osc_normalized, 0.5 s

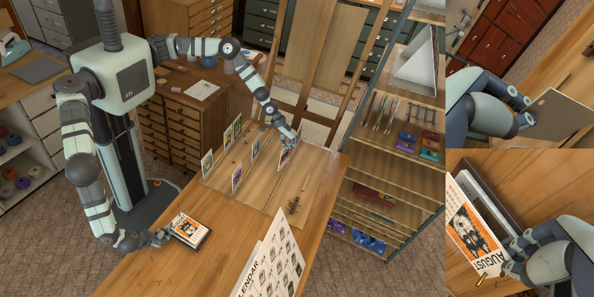R 472 -243 51, -2 99 -16, 10 -16 -98, 1, tips 14 32 104, 20 46 106, 6 44 106, -8 32 49. L 685 317 163, 13 0 -99, -99 -6 -13, 0, tips 12 -31 104, 21 -39 105, 7 -42 105, -9 -36 47. Base. Camera 915 -620 1048, -37 61 -71, 83 55 4

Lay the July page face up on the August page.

[0.037, -0.063, 0.036, 0.000, 0.000, 0.000, 0.63, -0.007, -0.033, 0.006, 0.002, 0.043, -0.005, 0.001, 0.063, -0.001, 0.000, 0.004, 0.036, -0.072, -0.004, 0.176, -0.094, -0.217, -0.260, 1.00, 0.002, -0.009, -0.003, 0.000, 0.000, 0.000, 0.000, 0.000, 0.000, 0.000, -0.006, 0.001, 0.000, 0.000, 0.000]
